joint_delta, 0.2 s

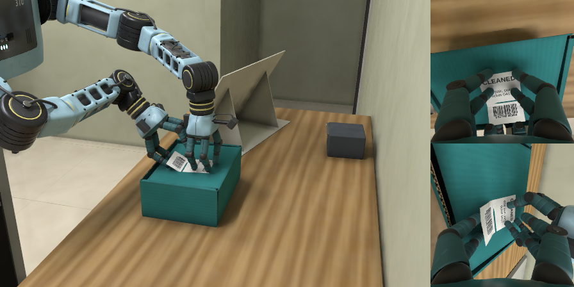R joints 51 7 -83 91 7 -84 82, 516 55 134, 71 0 -71, 71 1 71, 60, tips 19 -38 131, 19 38 131, -19 38 131, -19 -41 131. L joints 74 5 -89 47 76 -77 125, 585 53 113, 5 0 -100, -14 -99 -1, 30, tips 19 23 131, 19 -23 131, -19 -23 131, -19 23 131. Torso joints 762. Base. Camera 888 -994 636, -23 89 -40, 97 26 1

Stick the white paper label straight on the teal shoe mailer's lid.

R499500499496497506502501t500500500i500500500m500500500r500498501 L497496498492498504498501i500500500m500499500r500504501 B500500500
